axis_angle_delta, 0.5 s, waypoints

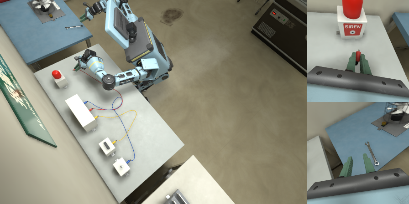R 547 -421 994, 82 -2 -57, -2 -100 1, 32. L 658 66 902, 72 8 -69, 11 -99 -1, 14. Base. Camera 400 1044 2186, -23 -38 -90, -96 26 13

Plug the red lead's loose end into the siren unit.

right position: 0.0 -0.1 0.0
left position: 4.4 1.7 -1.8; rotation: -0.01 -0.02 1.00 16.9; gripper: 0.0
base: 0.0 0.0 0.0
